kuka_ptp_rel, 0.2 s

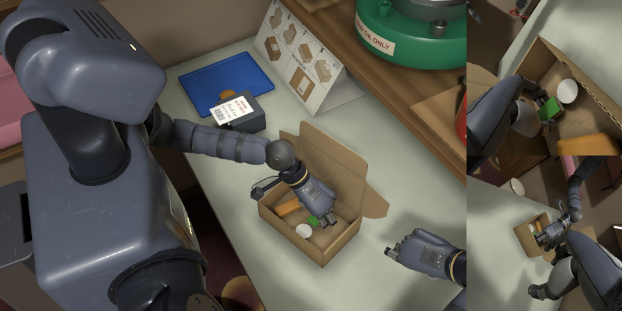R joints 37 26 -29 79 87 -94 -111, 523 -129 177, 24 36 -90, -66 74 12, 47, tips 15 5 124, 15 89 125, 6 44 74, -10 41 66, -22 39 60. L joints 10 31 -39 99 43 -49 -45, 454 116 21, 25 8 -97, -31 95 0, 29, tips 15 -22 124, 23 -67 125, 6 -66 126, -10 -42 59, -22 -40 54. Torso joints 827. Base. Camera 124 -419 1064, 15 61 -78, 93 -35 -10

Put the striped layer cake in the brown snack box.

R: GRIP(46.3)
L: GRIP(34.6)
L: SET_thumb({thumb_x 0.0, thumb_y 3.0, thumb_z 0.2})
L: SET_index({index_x 0.1, index_y -3.2, index_z 0.1})
L: SET_middle({middle_x 0.0, middle_y -2.7, middle_z 0.3})
